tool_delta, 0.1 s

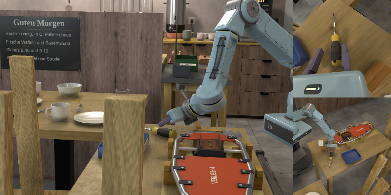R 95 400 1454, -61 58 54, 66 0 75, 50. Base. Camera 445, 0 21 98, 100 -2 0

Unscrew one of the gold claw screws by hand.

R503500497500500500500 B500500500
